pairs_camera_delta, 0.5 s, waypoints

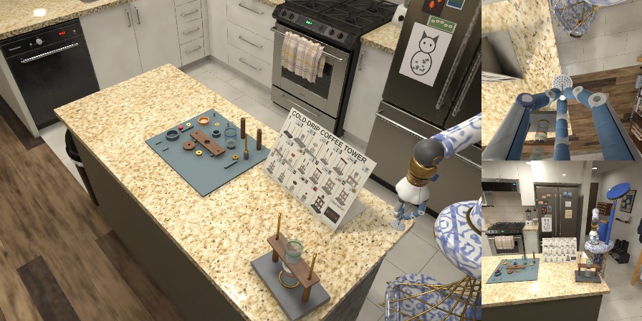R 498 165 1176, 1 74 67, 4 67 -74, 7, tips 0 -10 146, 10 6 146, -11 7 146. Base. Camera 1163, 0 -73 -68

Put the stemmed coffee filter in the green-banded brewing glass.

position x=+0 y=+0 z=+0 grip=-7 thumb thumb_x=+0 thumb_y=+6 thumb_z=-3 index index_x=-8 index_y=-4 index_z=-4 middle middle_x=+9 middle_y=-4 middle_z=-4 | base forward=-12 left=+37 turn_left=-4.3
